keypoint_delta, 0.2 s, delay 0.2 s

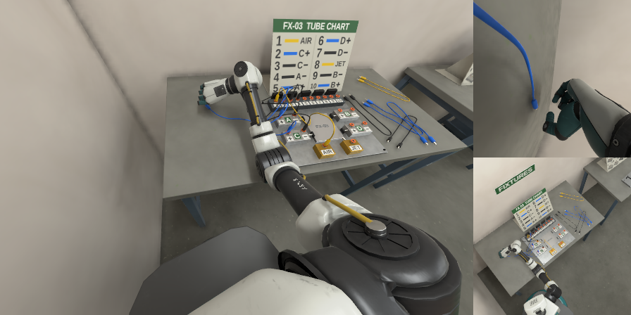R -100 441 583, -50 61 61, -78 0 -63, 12, tips 18 28 106, 17 66 108, 7 44 74, -10 40 66, -21 39 60. Base. Head -27 48. Camera 486, 6 84 55, 100 -8 0

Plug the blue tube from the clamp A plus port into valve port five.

R499513499498500499505500505t500499500i501499499m500500500l500500500
